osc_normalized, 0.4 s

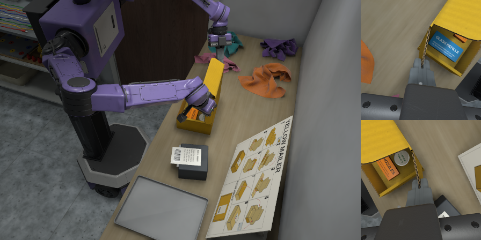R 591 -213 992, 21 42 -88, 90 -44 1, 2. L 603 104 993, 18 -43 -88, -93 -37 -1, 2. Base. Camera 634 -915 1766, -13 63 -76, 98 22 1

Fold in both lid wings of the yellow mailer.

[-0.099, 0.084, -0.001, 0.006, -0.015, -0.596, 1.00, -0.110, -0.077, -0.002, -0.005, -0.018, 0.593, 1.00, 0.000, 0.000, 0.000]
